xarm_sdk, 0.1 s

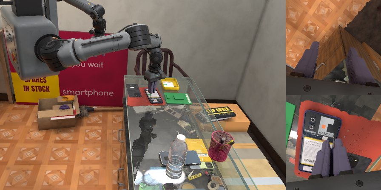R 549 -260 1025, 0 0 -100, -100 -8 0, 9. L 474 253 1061, 0 -1 -100, 100 0 0, 50. Base. Camera -258 -1244 1723, 52 69 -50, 82 -56 9
right.set_servo_cartesian([549.2, -260.0, 1024.5, 179.9, 0.2, -85.3])
right.set_gripper_position(81)
left.set_servo_cartesian([474.2, 252.6, 1061.4, 180.0, 0.4, 90.1])
left.set_gripper_position(453)
base.move(0.0, 0.0, 0.0)

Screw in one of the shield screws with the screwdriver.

right.set_servo_cartesian([550.0, -259.5, 1024.5, 180.0, -0.3, -56.3])
right.set_gripper_position(0)
left.set_servo_cartesian([474.2, 252.6, 1061.3, 180.0, 0.4, 90.1])
base.move(-0.1, 0.0, 0.0)
